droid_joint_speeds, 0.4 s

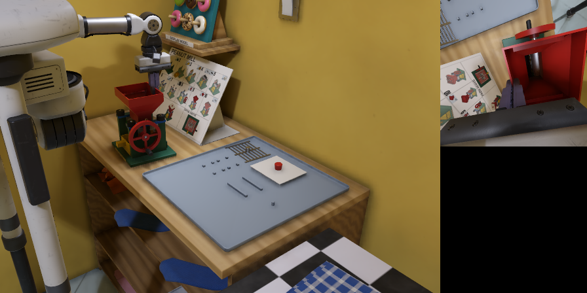R joints -82 113 89 99 68 88 85, 675 255 220, 0 0 -100, -98 20 0, 2. Torso joints 628. Base. Camera -77 -887 693, 61 65 -46, 73 -68 1

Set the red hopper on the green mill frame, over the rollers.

[0.00, -0.01, 0.00, 0.00, 0.00, 0.00, 0.00, 0.87, 0.000, 0.000, 0.000, 0.000]
